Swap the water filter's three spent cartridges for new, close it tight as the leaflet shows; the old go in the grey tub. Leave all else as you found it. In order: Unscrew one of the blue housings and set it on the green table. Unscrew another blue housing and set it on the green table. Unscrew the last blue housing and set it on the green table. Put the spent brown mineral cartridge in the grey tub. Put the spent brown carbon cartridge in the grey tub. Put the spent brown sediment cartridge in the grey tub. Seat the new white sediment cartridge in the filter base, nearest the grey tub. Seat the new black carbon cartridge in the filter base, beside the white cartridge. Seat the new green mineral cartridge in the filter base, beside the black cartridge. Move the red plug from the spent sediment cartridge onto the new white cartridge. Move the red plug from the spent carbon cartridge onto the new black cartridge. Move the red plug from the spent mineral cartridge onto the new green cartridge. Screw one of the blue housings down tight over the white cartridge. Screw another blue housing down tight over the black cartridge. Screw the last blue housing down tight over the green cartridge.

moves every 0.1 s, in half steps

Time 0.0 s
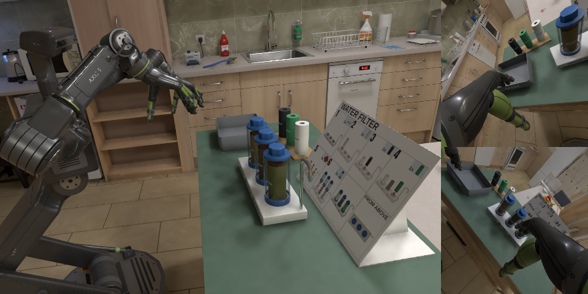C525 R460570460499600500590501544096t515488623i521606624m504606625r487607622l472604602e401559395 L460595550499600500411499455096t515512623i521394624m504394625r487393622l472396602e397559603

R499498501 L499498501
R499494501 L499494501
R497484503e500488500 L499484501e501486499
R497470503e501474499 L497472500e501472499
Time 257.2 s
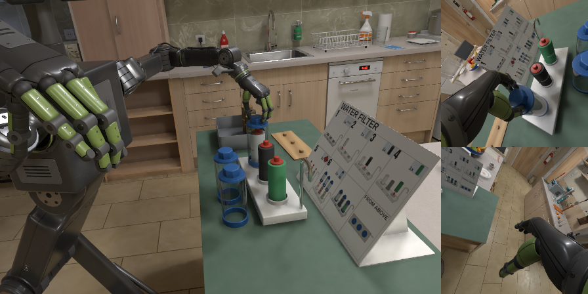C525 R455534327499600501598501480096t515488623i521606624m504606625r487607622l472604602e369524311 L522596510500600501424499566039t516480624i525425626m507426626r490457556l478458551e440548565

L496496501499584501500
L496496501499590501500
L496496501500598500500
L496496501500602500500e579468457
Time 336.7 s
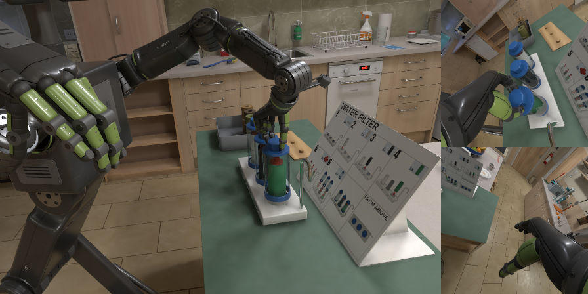C525 R455534327499600501598501480096t515488623i521606624m504606625r487607622l472604602e369524311 L529594452500600500539500408039t516480624i523427625m506427625r490457556l478458551e490519480

L499506501e506512503
L497506503e509516506
L499506504
L497496503
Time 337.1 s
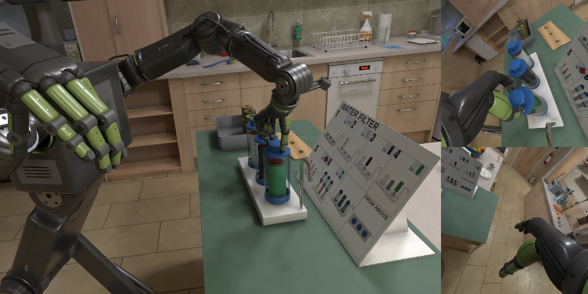C525 R455534327499600501598501480096t515488623i521606624m504606625r487607622l472604602e369524311 L530595452500600500539500408039t518481624i524427625m506427625r490457556l478458551e491521481

Lt500468490i499515497
hold
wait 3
L494498503500524500500
L494498503500550500500t499471491i498514497m499513495
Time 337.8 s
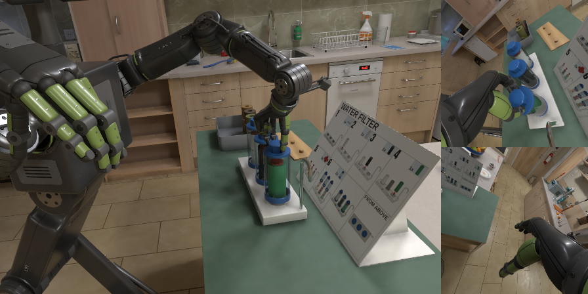C525 R455534327499600501598501480096t515488623i521606624m504606625r487607622l472604602e369524311 L530595452500600500532500405039t518481624i525427625m506427625r490457556l478458551e491521481

L494498503500574500500t499473492i498513497m499512496e496484533
L494498503500594500500t498474493i498512497e500494554
L494498503500602500500t498475494i498512498m500511497
L494498503500604500500t498476494
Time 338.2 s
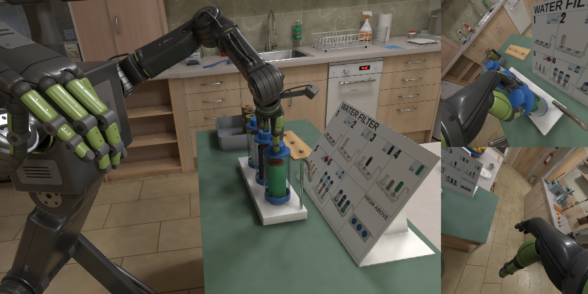C525 R455534327499600501598501481096t515488623i521606624m504606625r487607622l472604602e369524311 L530595452500600500469500405039t518481624i524427625m506427625r490457556l478458551e490518491

L493496501501604499500i499511498
L493498501500604500500t497477494m500511497e481486576
L494498503500604500500
L493498501499604499500m500512496e481520602
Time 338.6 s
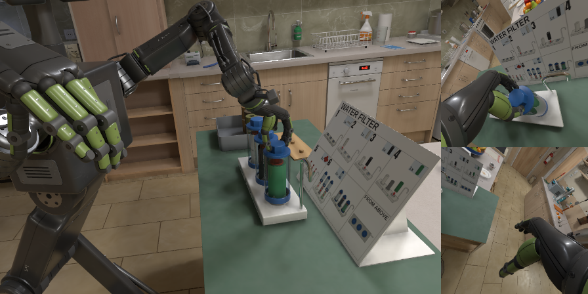C525 R455534327499600501598501481096t515488623i521606624m504606625r487607622l472604602e369524311 L530595452500600500411500454039t517480624i525426626m506426626r490457556l478458551e486515508

L493498501499604499500t498479495
L494496503500604500500
L493496501500598500500
L493496501499592499500
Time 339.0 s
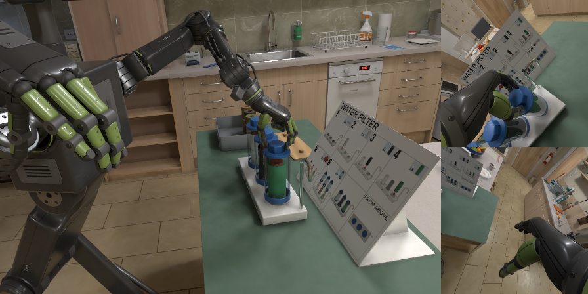C525 R455534327499600501598501480096t515488623i521606624m504606625r487607622l472604602e369525311 L530596452500600501404499527039t515479624i525426626m506425626r490457556l478458551e481521527

L493496501499582499500e478516543
L494496503499572499500
L494494503499566499500
L496494501500566500500t503480495i498513497
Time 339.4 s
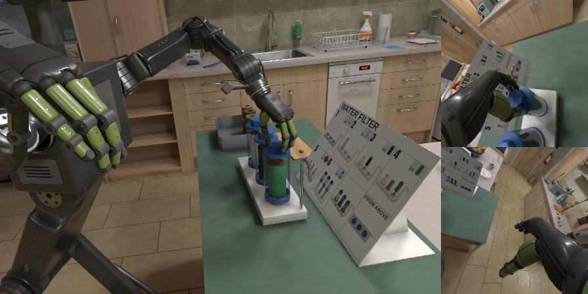C525 R455534327499600501598501481096t515488623i521606624m504606625r487607622l472604602e369525311 L530596452500600501433500574039t513479624i525426626m506425626r490457556l478458551e477526535

L497494503500566500500
L496494504497568500500
L496494504500572500500
L496494501500582500500
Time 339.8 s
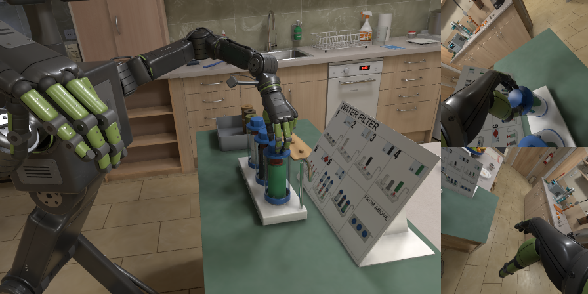C525 R455534327499600501598501480096t515488623i521606624m504606625r487607622l472604602e369525311 L530596452500600500471500596039t514479624i524426626m506425626r490457556l478458551e480536535

L496494501500592500500
L494496503500598500500e542524435
L496496501500602500500
L496496501500602500500t504479495i498512498
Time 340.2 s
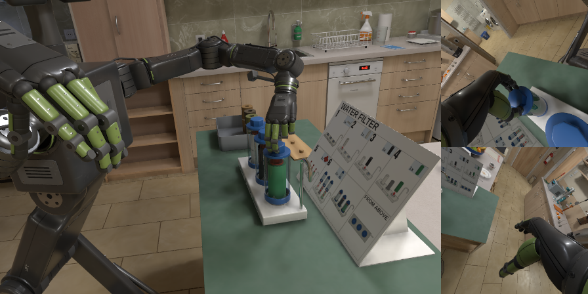C525 R455534327499600501598501481096t515488623i521606624m504606625r487607622l472604602e369525311 L530596452500600500539499592039t514480624i524426625m506425625r490457556l478458551e489542522

L494496503501602499500e536504401
L496496504501604499500
L496496504503598500500
L496496504503578500500
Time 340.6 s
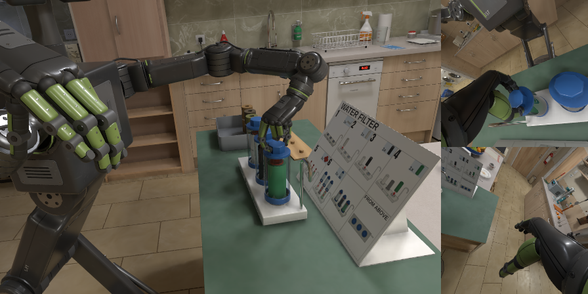C525 R455534327499600501598501480096t515488623i521606624m504606625r487607622l472604602e369525311 L530596452500600499595500531039t515481624i524427626m506427625r490457556l478458551e496544501

L496496504501556499500e507494448
L496496504501530499500
Li499509498m500509497
hold
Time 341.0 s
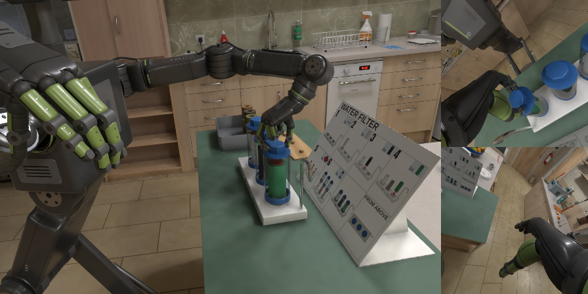C525 R455534327499600501598501480096t515488623i521606624m504606625r487607622l472604602e369524311 L530596452500600499600500505039t516482624i524428626m506428625r490457556l478458551e496543495

hold
L496498504t501483497i499506499m500507498
L494498503501498499500t500495500i500502500m500502500
Lt500501500i500499500m500499500
L494498503500494500500t500503500i500496500m500496500
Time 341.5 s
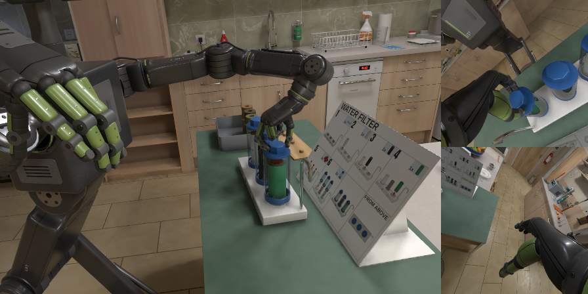C525 R455534327499600501598501480096t515488623i521606624m504606625r487607622l472604602e369525311 L529596452500600500600500505041t516484625i524428626m505428625r490457556l478458551e496543495

L497498503500474500500t500504500i500493500m500493500
L499500504501452499500t500507499i500490500m500490500r500502504l500500503
L499500504501426499500t499506499m501492500r500501504l500501504e492498562
L500498503500406500500t499502500r500502507l501503504
